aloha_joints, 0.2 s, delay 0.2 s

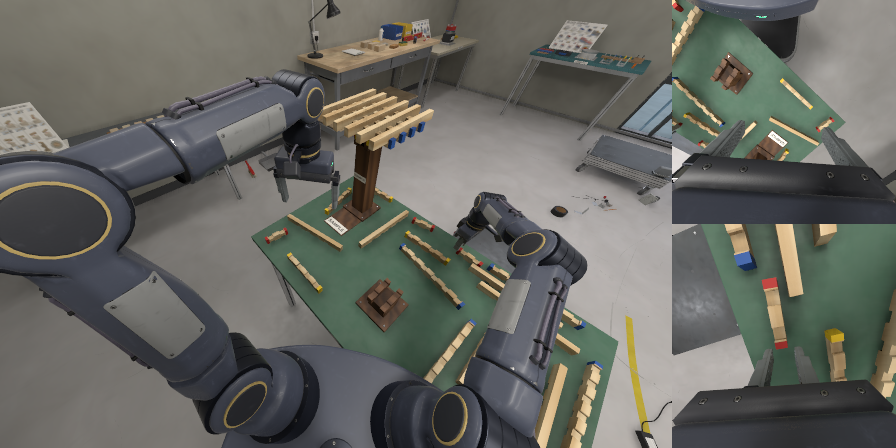R joints 19 69 9 41 -31 68 -51, 647 -364 49, 0 0 -100, -72 70 0, 30. L joints -27 14 -4 85 -17 90 24, 419 152 407, 0 0 -100, 0 100 0, 110. Torso joints 541. Base. Camera 50 15 772, 64 13 -76, 20 -98 0
[-0.468, 0.238, -0.071, 1.480, -0.305, 1.564, 0.421, 1.00, 0.332, 1.198, 0.165, 0.720, -0.534, 1.179, -0.884, 0.27, 0.541, 0.000, 0.000, 0.000]

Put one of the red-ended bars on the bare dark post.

[-0.468, 0.237, -0.071, 1.481, -0.305, 1.564, 0.422, 1.00, 0.341, 1.155, 0.169, 0.756, -0.533, 1.187, -0.906, 0.27, 0.541, 0.000, 0.000, 0.000]
